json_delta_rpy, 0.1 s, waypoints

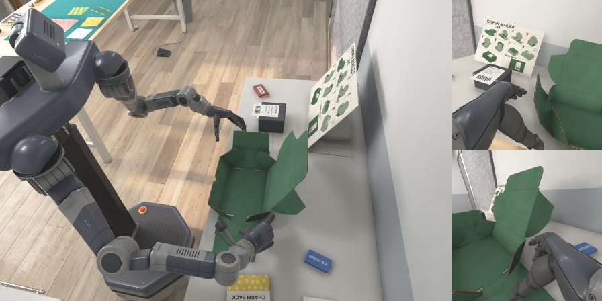R 647 -116 47, -18 67 -72, 84 48 23, 72, tips 15 -13 123, 15 105 124, 6 44 74, -10 40 66, -21 39 60. L 487 245 93, 44 -62 -65, -85 -52 -8, 96, tips 15 12 123, 21 -104 125, 4 -106 125, -13 -107 122, -28 -103 103. Base. Camera 726 -608 973, -20 64 -74, 97 21 -8

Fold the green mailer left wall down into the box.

{"right": {"position": {"x": -3.9, "y": 19.0, "z": -13.8}, "rotation": {"roll": -0.4, "pitch": 0.1, "yaw": 0.0}, "thumb": {"thumb_x": 0.0, "thumb_y": -0.1, "thumb_z": 0.0}, "index": {"index_x": 0.0, "index_y": -0.1, "index_z": 0.0}, "middle": {"middle_x": 0.7, "middle_y": -0.1, "middle_z": -0.5}, "ring": {"ring_x": -0.1, "ring_y": -0.4, "ring_z": -0.3}, "little": {"little_x": 0.3, "little_y": 0.0, "little_z": 0.0}}, "left": {"position": {"x": 0.0, "y": 0.2, "z": -0.2}, "thumb": {"thumb_x": 0.3, "thumb_y": -0.2, "thumb_z": 0.1}, "index": {"index_x": 0.2, "index_y": -1.6, "index_z": -0.6}, "middle": {"middle_x": 0.0, "middle_y": -0.2, "middle_z": 0.0}, "ring": {"ring_x": 0.0, "ring_y": -0.2, "ring_z": 0.0}, "little": {"little_x": -0.1, "little_y": -0.9, "little_z": -0.1}}}
